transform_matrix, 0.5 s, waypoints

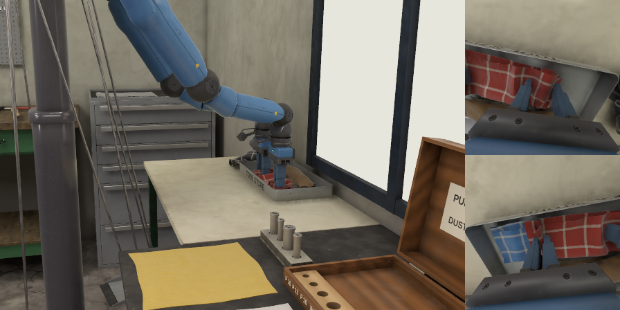R 567 -31 829, 0 0 -100, 0 100 0, 9. L 566 120 826, 0 -4 -100, 0 100 -4, 42. Base. Camera -31 -1522 1289, 27 93 -23, 96 -28 1
right matrix: -1.000 -0.002 -0.002 0.567 -0.002 1.000 0.000 -0.031 0.002 0.000 -1.000 0.829; gripper: 0.009
left matrix: -1.000 -0.001 0.003 0.566 -0.001 0.999 -0.037 0.120 -0.003 -0.037 -0.999 0.826; gripper: 0.042
base: 0.000 0.000 0.000

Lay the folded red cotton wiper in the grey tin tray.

right matrix: -1.000 -0.002 -0.001 0.567 -0.002 1.000 -0.002 -0.045 0.001 -0.002 -1.000 0.828; gripper: 0.005
left matrix: -1.000 -0.002 -0.003 0.567 -0.002 1.000 -0.029 0.116 0.003 -0.029 -1.000 0.825; gripper: 0.050
